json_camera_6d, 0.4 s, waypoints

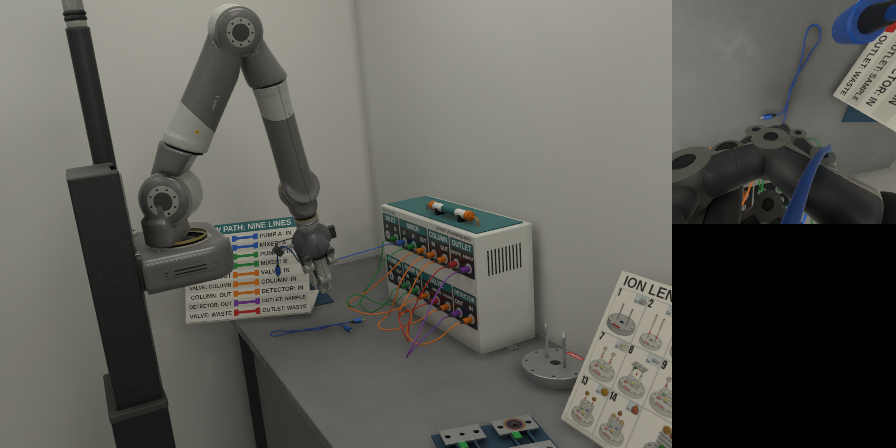R -36 157 1627, 20 88 44, -33 -36 87, 0, tips 0 -13 172, 30 -48 55, 0 0 182, -30 -50 54. Base. Camera 689, -11 -96 -25
{"arm": {"position": [-0.036, 0.157, 1.627], "rotation": [-0.923, 0.316, -0.218, -0.331, -0.365, 0.870], "gripper": 0.000, "thumb": [0.000, -0.013, 0.172], "index": [0.030, -0.048, 0.055], "middle": [0.000, 0.000, 0.182], "ring": [-0.030, -0.050, 0.054]}, "base": [0.000, 0.000, 0.000]}

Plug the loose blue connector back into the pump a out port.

{"arm": {"position": [-0.040, 0.163, 1.631], "rotation": [-0.903, 0.345, -0.256, -0.404, -0.477, 0.781], "gripper": 0.000, "thumb": [0.000, 0.005, 0.166], "index": [0.030, -0.015, 0.028], "middle": [0.000, 0.009, 0.022], "ring": [-0.030, -0.012, 0.025]}, "base": [0.000, 0.000, 0.001]}
